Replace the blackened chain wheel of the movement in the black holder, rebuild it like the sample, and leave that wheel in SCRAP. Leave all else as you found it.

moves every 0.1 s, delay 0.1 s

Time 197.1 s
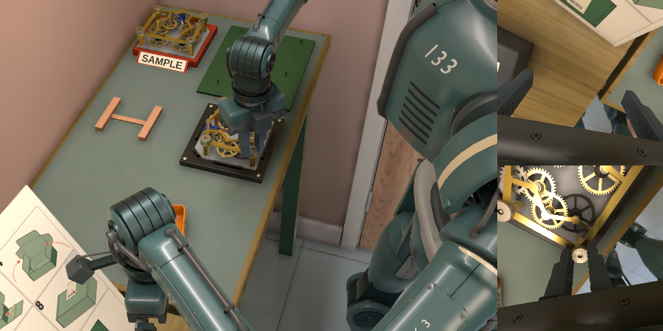C547 R504721466500600500589500546018e538658533 L472702368500600500504500600110e520659311

hold
R500500500500495500500
R500500500499475500500
R501500499499453500500e495491501
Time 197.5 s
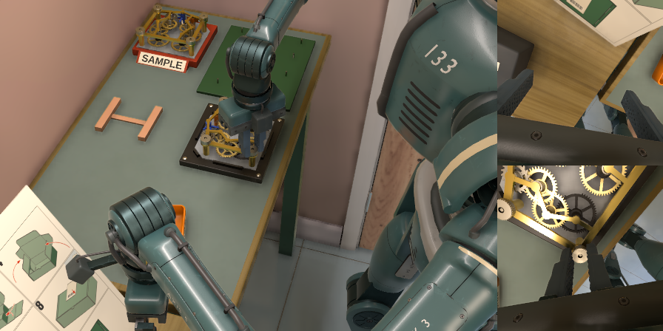C547 R504721466500600500581500559017e538657533 L472702368500600500504500600110e520659311

R501500499499442500500
R501500500498440500500
R501500500498440499500
R501500500498440499500e495489501
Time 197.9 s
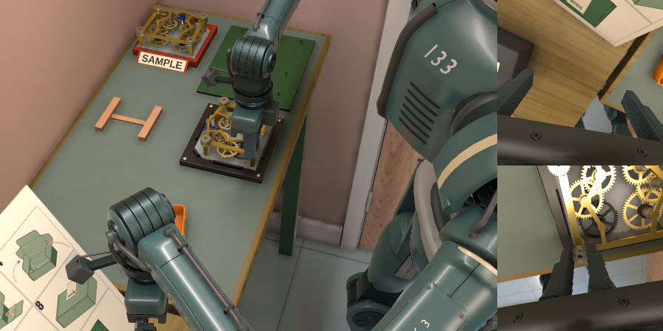C547 R504721466499600500507500600017e536654533 L472702368500600500504500600110e520659311

R501500500498440499500
R501500500499440499500
R501500500499440499500
R501500500498440499500e496491500
